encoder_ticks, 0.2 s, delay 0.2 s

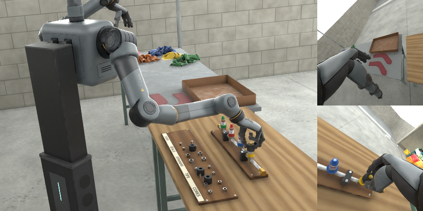R joints -22 32 17 96 11 -56 44, 361 -622 105, -1 0 -100, 61 -79 -1, 22, tips 15 27 123, 25 66 124, 6 65 125, -13 41 58. L joints 48 66 -19 123 63 -98 51, 560 230 531, 0 0 -100, -100 0 0, 96, tips 17 13 122, 29 -106 123, 6 -107 125, -18 -107 121. Torso joints 875. Base. Camera -1035 -1279 841, 73 59 -34, 61 -79 -7
1798,2408,2239,3144,2175,1415,2549,22,15,27,123,25,66,124,6,65,125,-13,41,58,2598,2804,1826,3450,2768,937,2631,96,17,13,122,29,-106,123,6,-107,125,-18,-107,121,875,0,0,2048

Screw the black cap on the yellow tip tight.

2024,2270,2296,2996,1842,1083,3007,8,20,46,118,24,57,122,6,55,121,-13,41,57,2599,2803,1825,3449,2767,937,2632,96,17,13,122,29,-106,123,6,-107,125,-18,-107,121,875,0,0,2048
